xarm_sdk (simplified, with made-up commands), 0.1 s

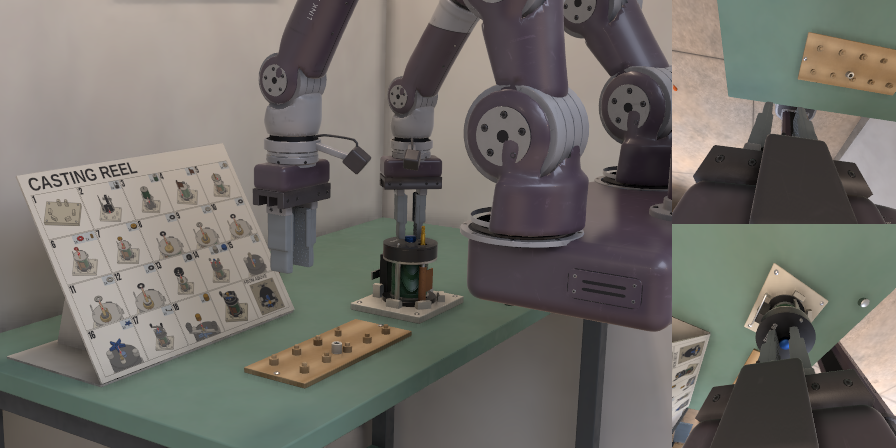R 472 -259 978, -1 0 -100, -73 -68 0, 18. L 369 189 1033, 0 0 -100, -1 -100 0, 32. Base. Camera -401 1183 1348, 57 -80 -21, -81 -58 1
right.set_servo_cartesian([471.8, -259.4, 977.8, 179.8, 0.3, -47.1])
right.set_gripper_position(163)
left.set_servo_cartesian([369.4, 189.3, 1033.2, -179.8, 0.2, -0.4])
left.set_gripper_position(287)
base.move(0.0, 0.0, 0.0)

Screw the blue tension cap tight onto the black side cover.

right.set_servo_cartesian([469.2, -260.6, 977.8, 179.9, 0.4, -64.2])
right.set_gripper_position(110)
left.set_servo_cartesian([369.4, 189.7, 1033.2, -179.8, 0.2, -0.4])
base.move(-0.1, 0.1, 0.0)
